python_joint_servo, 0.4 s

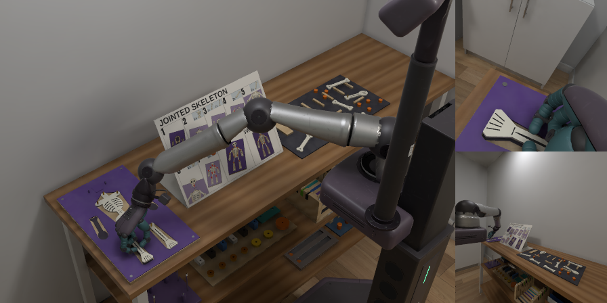R joints -38 86 32 37 8 44 -52, 429 598 19, -28 0 -96, 3 100 -1, 3, tips 18 33 107, 18 58 108, 7 45 63, -10 42 56, -22 41 51. Torso joints 737. Base. Camera -555 1116 1364, 56 -49 -66, -66 -75 0
arm.servo_j([-0.660, 1.501, 0.558, 0.652, 0.142, 0.768, -0.900])
arm.gripper.move(0.003)
arm.move_thumb(0.018, 0.033, 0.107)
arm.move_index(0.018, 0.058, 0.108)
arm.move_middle(0.007, 0.045, 0.063)
arm.move_ring(-0.010, 0.042, 0.056)
arm.move_little(-0.022, 0.041, 0.051)
torso.move(0.737)
base.move(0.000, 0.000, 0.000)

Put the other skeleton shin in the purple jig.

arm.servo_j([-0.663, 1.514, 0.559, 0.639, 0.142, 0.768, -0.905])
arm.gripper.move(0.000)
arm.move_thumb(0.018, 0.039, 0.104)
arm.move_index(0.019, 0.052, 0.105)
arm.move_ring(-0.011, 0.042, 0.056)
